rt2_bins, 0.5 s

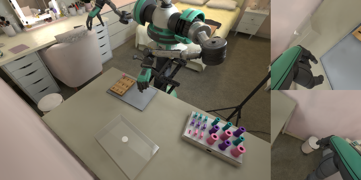R 382 -404 307, 0 0 -100, 100 0 0, 96, tips 15 -12 123, 21 106 124, 4 106 125, -13 107 122, -28 104 102. L 419 215 110, -8 21 -97, -95 -32 1, 21, tips 15 -21 124, 16 -72 126, 6 -43 74, -10 -40 66, -22 -39 59. Base. Camera 823 643 719, -42 -54 -73, -78 63 -2

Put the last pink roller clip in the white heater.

0 128 128 128 128 128 128 0 128 128 128 128 128 128 128 128 128 128 128 128 128 128 128 128 36 128 131 128 125 198 128 128 128 128 128 128 128 128 128 128 128 128 128 128 128 128 128 128
